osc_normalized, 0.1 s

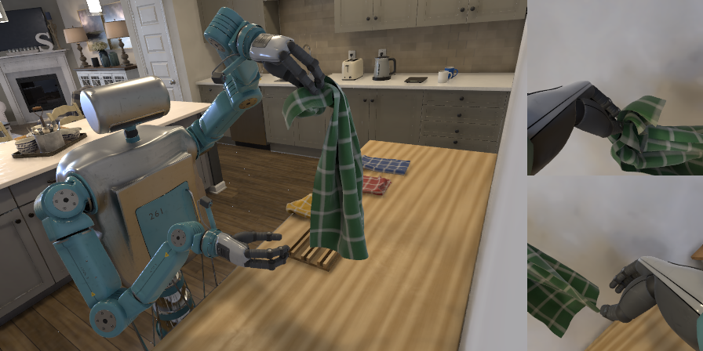R 562 -40 1169, 65 75 -10, 75 -66 0, 36, tips 15 22 124, 21 72 126, 4 72 125. L 621 33 1492, 62 30 -73, -75 52 -42, 1, tips 13 -35 126, 21 -51 126, 3 -51 127. Base. Camera 913 -517 1616, -56 71 -43, 81 57 -11

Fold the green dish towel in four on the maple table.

[0.005, 0.006, 0.002, 0.000, 0.000, 0.000, 0.26, 0.000, 0.000, 0.000, 0.000, 0.000, 0.000, 0.000, 0.000, 0.000, 0.000, 0.000, 0.000, 0.000, 0.000, 0.000, 1.00, 0.000, 0.000, 0.000, 0.000, 0.000, 0.000, 0.000, 0.000, 0.000, 0.000, 0.000, 0.000]
